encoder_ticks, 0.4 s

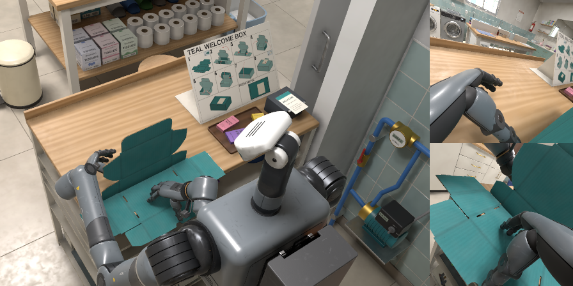R joints 0 20 -53 118 -12 -66 39, 430 11 15, 10 6 -99, 92 37 11, 96, tips 17 -13 122, 29 106 123, 6 105 126, -18 107 121. L joints 22 18 -8 83 69 -58 13, 635 85 63, -15 -82 -56, -98 17 0, 96, tips 16 12 122, 29 -107 123, 6 -107 125, -18 -107 121. Torso joints 745. Base. Camera -357 536 1357, 51 -45 -73, -57 -81 10
2049,2280,1449,3394,1908,1302,2488,96,17,-13,122,29,106,123,6,105,126,-18,107,121,2296,2247,1952,2991,2838,1386,2195,96,16,12,122,29,-107,123,6,-107,125,-18,-107,121,745,0,0,2048

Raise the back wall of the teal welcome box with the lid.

2068,2268,1462,3373,1961,1265,2477,96,16,-12,122,29,106,124,6,108,127,-18,107,121,2298,2248,1951,2987,2838,1382,2199,96,20,23,118,29,-107,123,6,-107,125,-18,-107,121,745,0,0,2048
